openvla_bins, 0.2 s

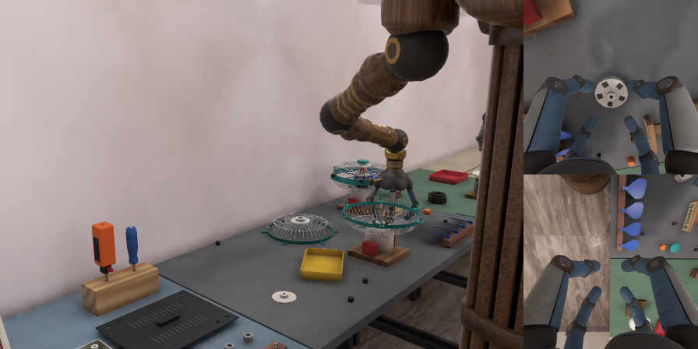R 867 -81 1853, -1 97 23, -5 -23 97, 59, tips 0 -39 179, 40 0 179, 0 39 179, -39 0 179. L 482 151 1879, 0 97 23, -97 -6 25, 87, tips 0 54 179, 54 0 179, 0 -53 179, -54 0 179. Base. Camera 653, 0 -97 -24

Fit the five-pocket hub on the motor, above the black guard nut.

129 128 129 128 127 127 78 128 128 128 128 128 128 128 128 128 128 128 128 128 129 129 128 128 128 114 128 128 128 128 128 128 128 128 128 128 128 128 128 128 128
